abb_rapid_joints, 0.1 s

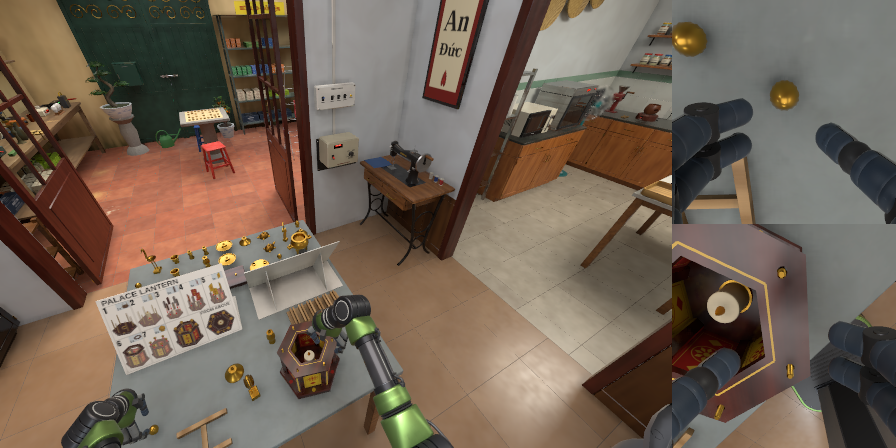R joints -16 11 92 31 -76 129, 547 -29 1021, 2 1 -100, -39 -92 -1, 53, tips 0 -36 145, 12 35 146, -12 34 146. L joints 47 6 76 27 -50 136, 434 540 889, 0 0 -100, 97 24 0, 38, tips 0 28 145, 12 -27 147, -12 -27 147. Torso joints 822. Base. Head -6 38. Camera 120 -8 1841, 78 -9 -61, -11 -99 0
T_ROB_R: MoveAbsJ [-16.0,11.0,92.2,31.0,-76.1,128.6], vmax, fine, tool0;
T_ROB_R: g_MoveTo 52.9;
T_ROB_R: Set_thumb [0.0,-35.5,145.2];
T_ROB_R: Set_index [11.5,34.5,146.5];
T_ROB_R: Set_middle [-11.5,34.3,146.3];
T_ROB_L: MoveAbsJ [46.7,6.4,76.0,26.9,-50.4,135.9], vmax, fine, tool0;
T_ROB_L: g_MoveTo 37.8;
T_ROB_L: Set_thumb [0.0,28.1,145.4];
T_ROB_L: Set_index [11.5,-26.8,146.6];
T_ROB_L: Set_middle [-11.5,-26.9,146.8];
Set_torso [822.3];
Set_base [0.0,0.0,0.0];
Set_head [-6.3,37.8];

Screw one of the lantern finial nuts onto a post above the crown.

T_ROB_R: MoveAbsJ [-16.1,11.0,92.1,31.0,-76.2,128.6], vmax, fine, tool0;
T_ROB_R: g_MoveTo 53.4;
T_ROB_R: Set_thumb [0.0,-35.6,145.3];
T_ROB_R: Set_index [11.5,34.9,146.5];
T_ROB_R: Set_middle [-11.5,34.7,146.3];
T_ROB_L: MoveAbsJ [46.6,7.4,71.0,28.6,-46.5,133.3], vmax, fine, tool0;
T_ROB_L: g_MoveTo 37.9;
T_ROB_L: Set_thumb [0.0,28.1,145.3];
T_ROB_L: Set_index [11.5,-26.9,146.5];
T_ROB_L: Set_middle [-11.5,-27.0,146.7];
Set_base [0.0,0.1,0.0];
